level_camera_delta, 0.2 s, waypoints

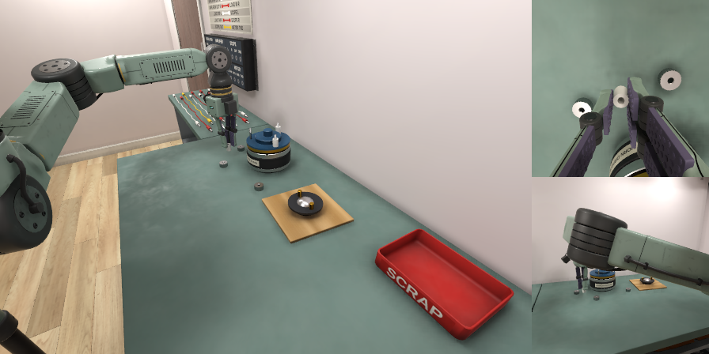R -138 344 763, 0 100 -1, 69 1 73, 14. Base. Camera 403, -2 54 84, 100 4 0

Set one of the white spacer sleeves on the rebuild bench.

R500524500501500500495 B500500500
